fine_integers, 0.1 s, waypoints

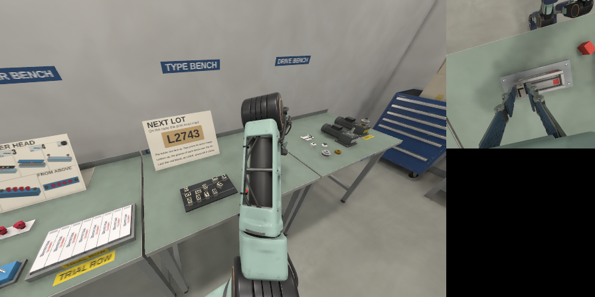R 434 -419 63, 0 0 -100, 3 100 0, 30. Base. Camera -2 95 633, 73 -37 -58, -45 -89 0
43445,-41854,6278,513,31389,-58,2971,0,0,0

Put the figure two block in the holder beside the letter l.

43509,-41813,6281,344,31403,-140,3625,36,-57,1
